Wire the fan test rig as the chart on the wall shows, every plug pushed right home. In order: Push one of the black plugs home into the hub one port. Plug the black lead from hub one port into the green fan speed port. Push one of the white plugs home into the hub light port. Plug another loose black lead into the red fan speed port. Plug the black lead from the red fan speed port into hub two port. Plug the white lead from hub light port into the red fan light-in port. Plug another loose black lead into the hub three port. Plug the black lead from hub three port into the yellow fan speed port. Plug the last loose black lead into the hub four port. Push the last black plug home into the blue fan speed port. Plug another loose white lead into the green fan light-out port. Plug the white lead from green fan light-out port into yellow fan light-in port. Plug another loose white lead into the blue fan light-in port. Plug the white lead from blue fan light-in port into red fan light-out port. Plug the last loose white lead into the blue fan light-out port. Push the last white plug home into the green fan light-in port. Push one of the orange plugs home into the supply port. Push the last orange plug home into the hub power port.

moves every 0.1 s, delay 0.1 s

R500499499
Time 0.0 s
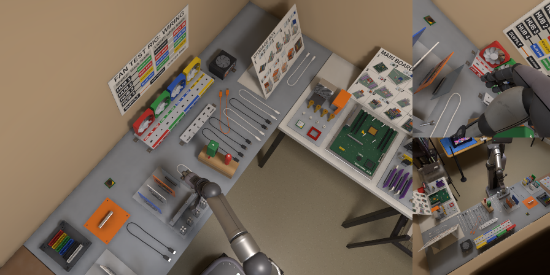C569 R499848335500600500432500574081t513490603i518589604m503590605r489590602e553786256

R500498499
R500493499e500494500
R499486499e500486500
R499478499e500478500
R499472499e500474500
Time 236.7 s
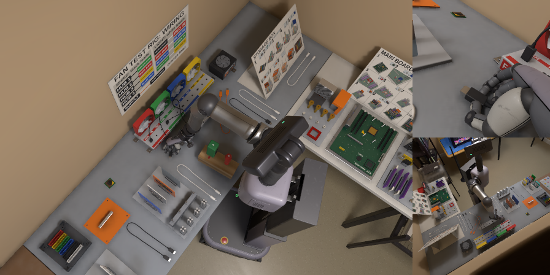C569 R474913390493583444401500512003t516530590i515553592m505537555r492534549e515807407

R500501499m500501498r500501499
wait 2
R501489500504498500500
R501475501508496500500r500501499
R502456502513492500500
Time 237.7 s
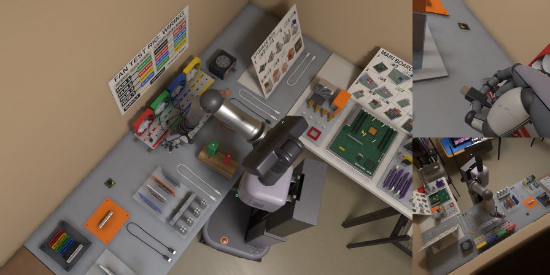C569 R475893392500593464400499498003t516530590i515554592m505538552r492536547e517787401

R514446521530482506500
R518465529532480508500e514468463
R521480534532480510500e505484468
R523492538532480512500
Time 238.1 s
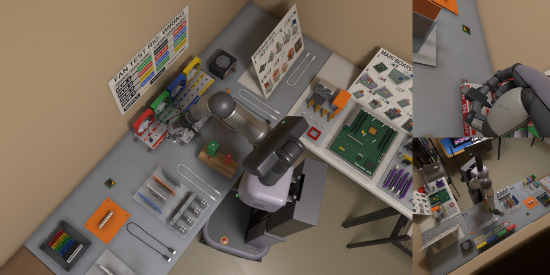C569 R480876401498600498403497476003t516530590i515554592m505538552r492536547e525768388

R523498540531480514500
R524500541530480516500
R525501542530480517500
R525505542529481519500
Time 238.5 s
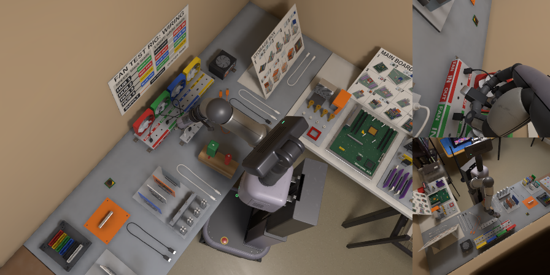C569 R488875415480593530412496453003t516530590i515554592m505538552r492536547e522768382

R524511540528481521500
R522527536526481523500
R519543531524481523500
R515553522520484520500t503527475i508468469r499501500
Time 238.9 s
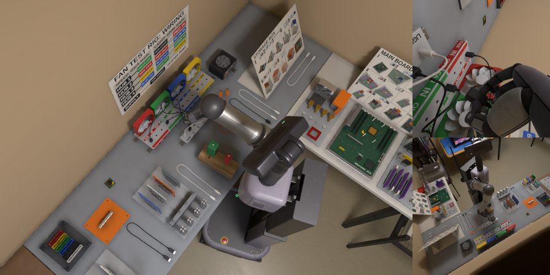C569 R495880428451572549426495433003t516530590i515554592m505538552r492536547e517779392

R511553514515488516500
R507544507510492512500
R505532503507495509500
R503519501504497505500
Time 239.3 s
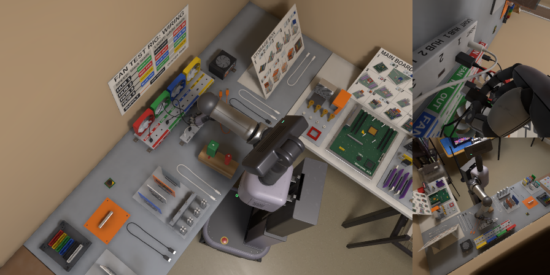C569 R498895433434555552436495423003t516530590i515554592m505538552r491536547e515805407

Rt505529473i509467470
hold
hold
hold
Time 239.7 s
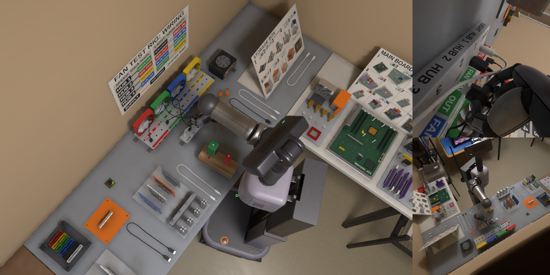C569 R499900434430550552438495421003t516531590i514554592m505538552r491537547e516811409

hold
hold
hold
R499500499
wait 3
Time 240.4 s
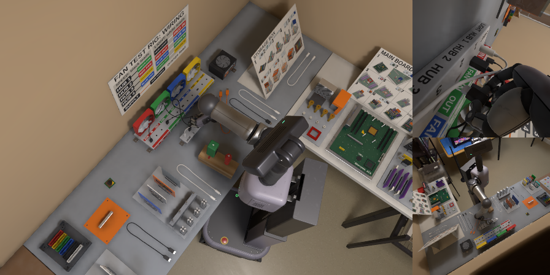C569 R498900434430550552438495421003t516531590i514555592m505538552r491537547e516811409

hold
R501502500
R501504500
R501505500
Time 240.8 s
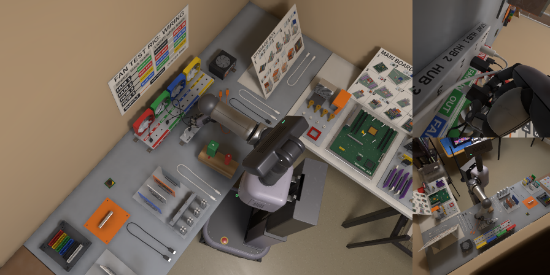C569 R499900434430550552438495421003t516531590i514555592m505538552r491537547e516811409

R502504499
R504503497
R507501494
R509500493
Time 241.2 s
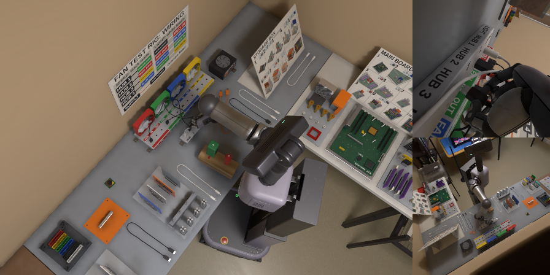C569 R499902434430550552438495422003t516531590i514555592m505538552r491537547e517813410

R510499493501500500500
R507499494
R505500496
hold
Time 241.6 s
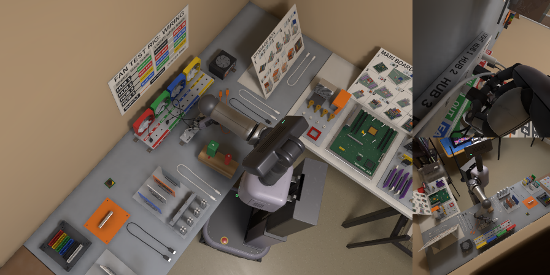C569 R502902432431550552438496422003t516531590i514555592m505538552r491537547e517814410

hold
hold
R499500499
R499501499
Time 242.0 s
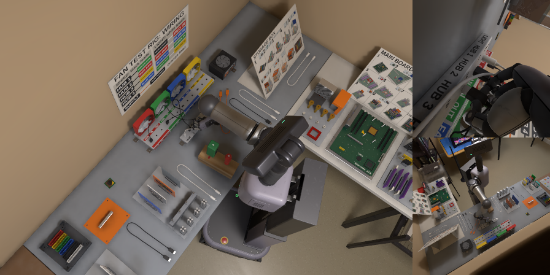C569 R502902431430550552438496422003t516531590i514555592m505538552r491537547e517814410

R499501499
R499501499
R499502499
R500502499
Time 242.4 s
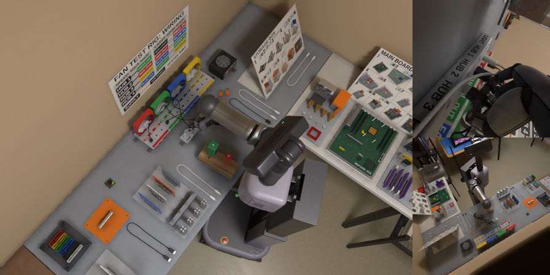C569 R502902431430550552438496422003t516531590i514555592m505538552r491537547e517814410

R500503500
hold
hold
hold
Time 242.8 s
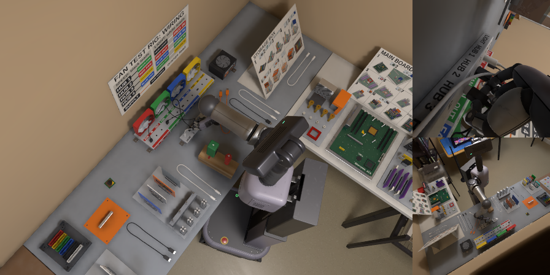C569 R502903431430549552438495421003t516531590i514555592m505538552r491537547e517815410

R500502498499500501500
R500502497498500501500
R500503496498500501500
R500503497498500501500
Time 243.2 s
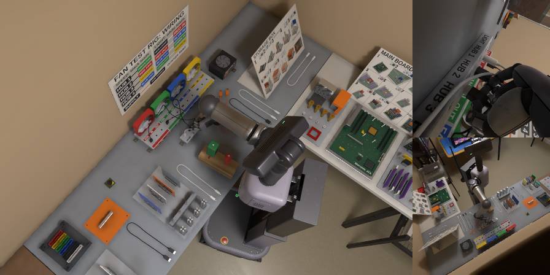C569 R502903431430549551438494422003t515531590i514555592m505538552r491537547e517815410

R500504498498498501500
R500506499497497502500
R500507499497504502500
R500507499497510502500
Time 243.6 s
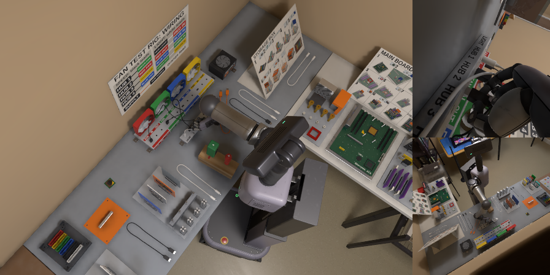C569 R502904431428549549440490421002t513533589i514556592m505538552r491537547e518816411

R501506499498504501500t507526476i509465469
R501505499498494500500
R500506500499493500500
R500505499499498500500
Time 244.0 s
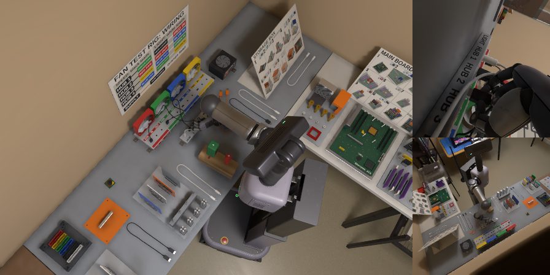C569 R502904431428549549439487422001t511533588i514556592m505538552r491537547e519818412

R500505499
hold
hold
R500505499500496499500
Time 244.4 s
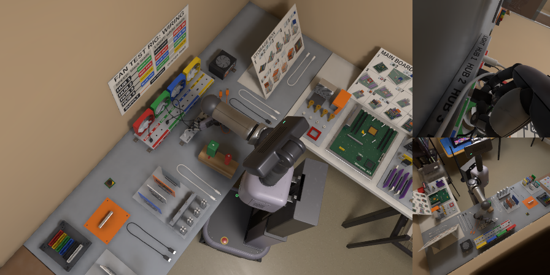C569 R502905431427549549439486422001t511534588i514556592m505538552r491537547e519819412

R501505500500492499500
R501505500500490499500
R501506499500492499500t509525479e504505505
R502506499500499499500e507499510
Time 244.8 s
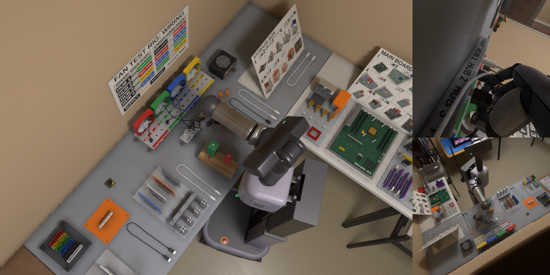C569 R502905431424549544444486419001t511534587i514557592m505538552r491537547e519820412

R502506498500508499500e507497510
R502505498501514499500e505496507
R501505498501516499500e503497504
R501505499500514499500e503498504
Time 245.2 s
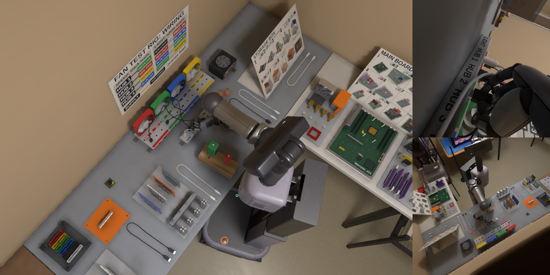C569 R502905431428549549438486423001t510534588i514557592m506538552r491537547e521818415

R501505499500509499500
R501505500500499499500
R500505500500491499500
R500505500500490498500
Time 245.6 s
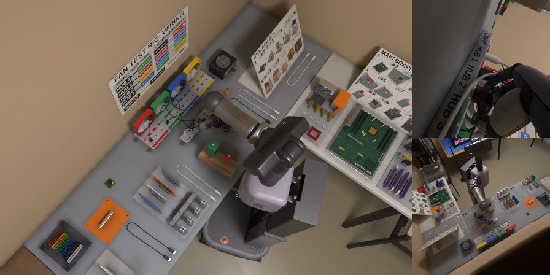C569 R502905431431548554433485427001t510534588i514557592m506538552r491537547e521817416

hold
hold
hold
hold
R501503499t509522481i508467473m500499501
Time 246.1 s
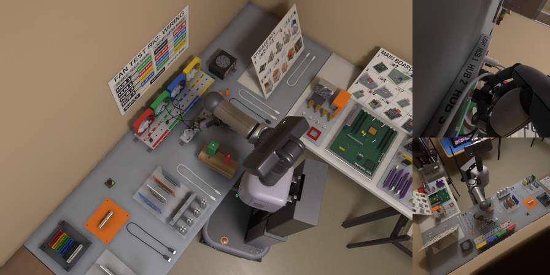C569 R502905431428549549438486423001t510534588i514557592m506538552r491537547e521817415

R500501499t507511492i505476486m500500502r501498503
R500500499t505496502i501492497m500498506r501497506
R500500499t504489504i500500499m500499508r500499506
R500497499499499494500t504489503r500499505
R499493499497498488500t503491501m500500505r500500503
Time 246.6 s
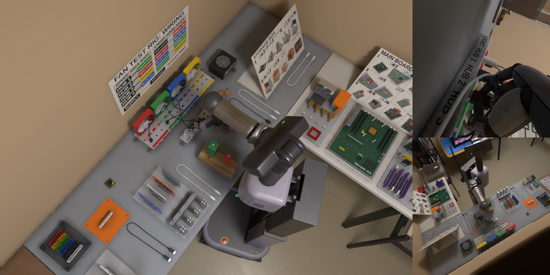C569 R502905431428550549438486423004t513528590i515554592m506536558r492534552e521817415

R498489498495497484500t501497500i500501500
R498489497494497482500t500501499r500500501
R498490497494498482500
R498491498494498481500
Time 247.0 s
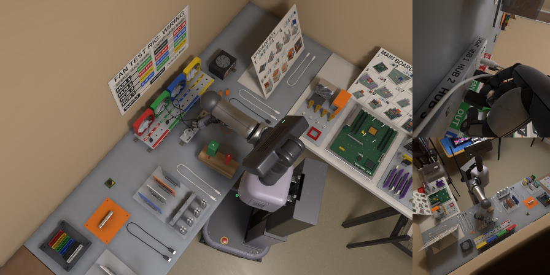C569 R502903430435563543439491421012t515522591i514556591m506536563r492534555e518809411

R498491499494498481500
R498492499495498482500
R499494499496498487500
R500497499498499493500
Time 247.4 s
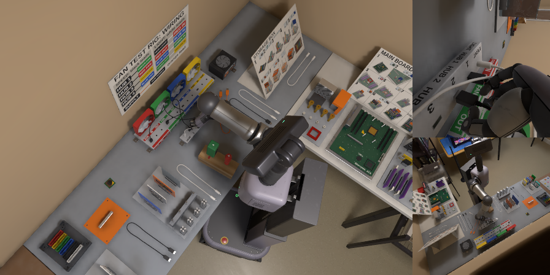C569 R501901430449578536440498420011t515523590i514556591m506536563r492534555e515801405

hold
Rt500504500i501496500
R500499499t500505500i501495500
hold
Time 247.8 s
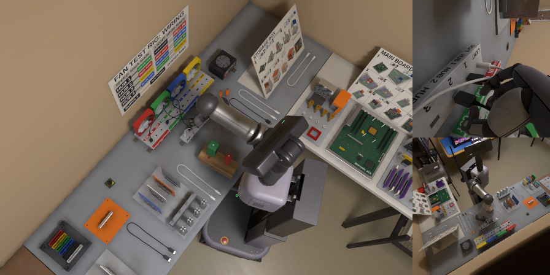C569 R501900430454582534440500420010t515523590i515556592m506536563r492534555e514799403

Ri500495500
Rt499497500i500495500
Rt500498500i500499500
Rt500502498i500497498m500500499r500500499
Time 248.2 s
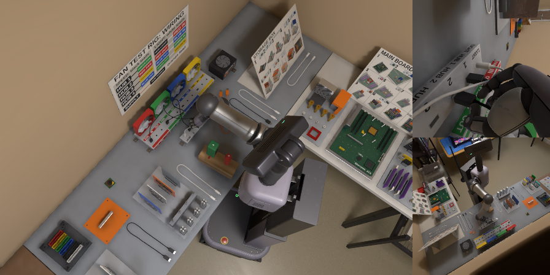C569 R501900430454582534440500420004t515527591i515550592m506536563r492534556e514799403

Rt501507497i501495497m500500497r500500497
Rt501508497i502493497
Rt500507498i501494497m500500497
Rm500500497r500500498
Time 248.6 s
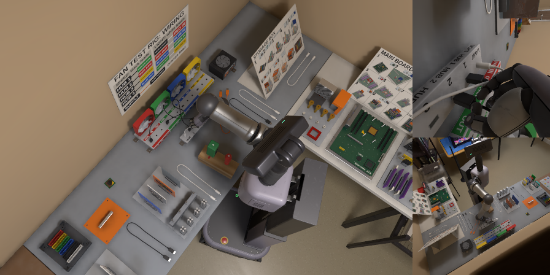C569 R501900430454582534440500420001t515528589i516548591m506536560r492534553e514799403

R501503500499500501500i501493497r500500498
R501505500t501507497m500500497r500500498
R501508499498500501500i501492496r500500498
R501510499498500501500m500500497r500500498
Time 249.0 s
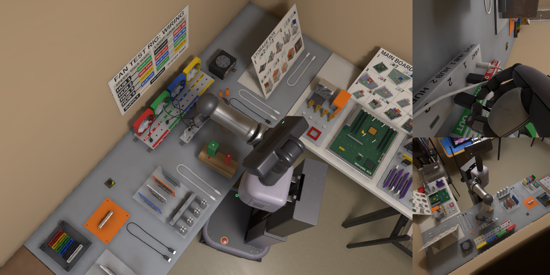C569 R501901430453582534440499420001t514529589i516548591m506536557r492534551e515800404

R501512499497500501500
R501513500497500501500m500500498r500501498
R500515500497500501500
R500514500498500501500
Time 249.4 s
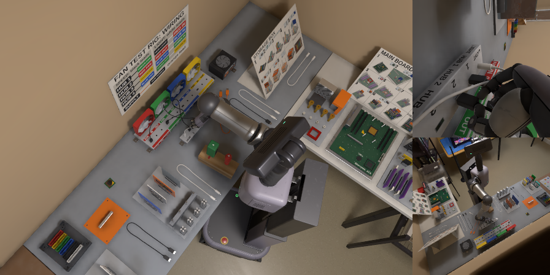C569 R502902429452581532440496420001t511529588i515548592m506536554r492534549e515802406

Rt505507500m500501499r500501499
R499511501499500500500
R499511501
hold
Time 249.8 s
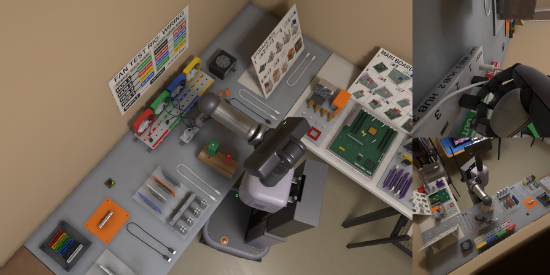C569 R502903429450581531440493420001t509530586i515550592m506537553r492536547e516804407

hold
R498505501503500497500t506505502i502491496
R497499501505500495500t506501503i501496497m500500504r500499503
R497494501505500495500t506497505i500501499m500499508r500498506
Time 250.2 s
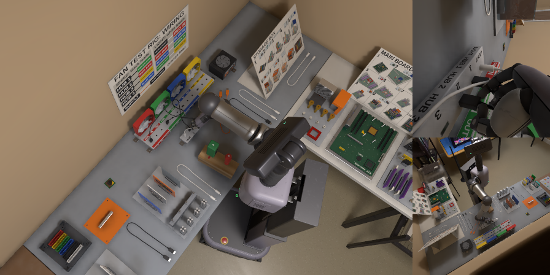C569 R502903429451581532440495420001t509530586i515550592m506537553r492536547e516803407

R497490501t505495504i500503499m500500507r500499505
R499491500t503495504i499504500m499500505r500499506
Rt502495502m499500503
Rt501499501i500501500
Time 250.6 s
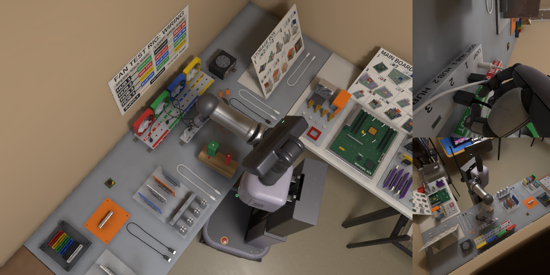C569 R501901430454582534440500420006t515526590i515553591m505537561r492534554e514800404

R500498499m500500501
Rt499501500
hold
R503494497
R508486494
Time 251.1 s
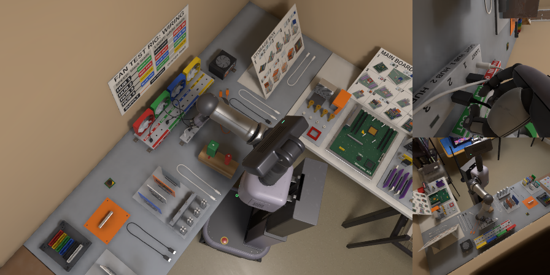C569 R502900430454582534440500420007t515525591i515554591m505536562r492534556e514799403

R514475491498498496500t500499500
R521465490493496490500
R527462493489494483500i499501500
R533467496485493477500
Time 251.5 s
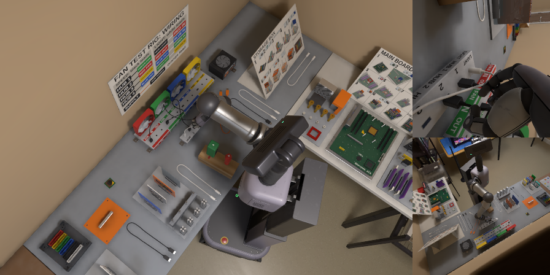C569 R505894427457585531442500419008t514525591i515554591m505537562r492534556e515793401

R543476499484492473500i500501500
R554484501484491471500
R563491501485491470500
R568496501486491471500
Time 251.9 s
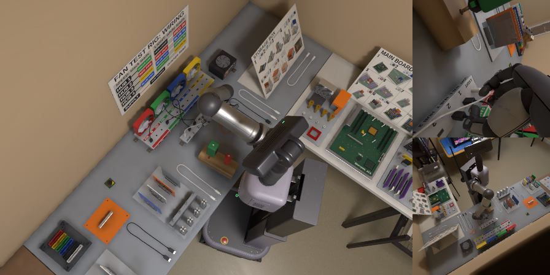C569 R519885426480597511449500414008t514525591i515555592m505537562r492534556e515788398

R571499500487491472500
R571500500488491472500
R570504499489491471500
R568512499490491471500
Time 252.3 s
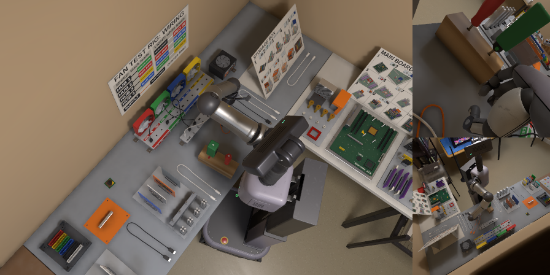C569 R543884424512599494458499409009t514525591i515555592m505537562r492534556e515795402

R561522497491492472500
R550532497492493475500
R537535497494494479500
R526534497496495484500
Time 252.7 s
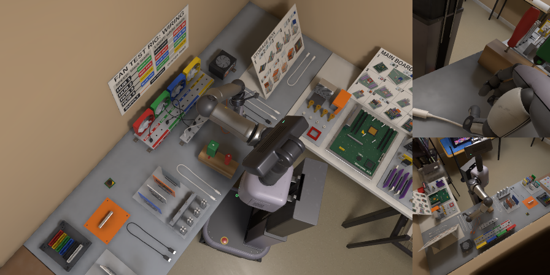C569 R565890423543589485467500406009t514525591i515555592m505537562r492534556e514810406

R515525497498497490500
R508515497
hold
hold
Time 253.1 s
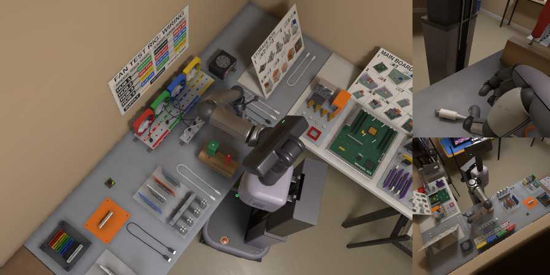C569 R572899422556581483471500404009t514525591i515555592m505537562r492534556e515822407

R500499499500500500500
hold
R500499499500499500500
R501501499500496500500
R502502498500492500500
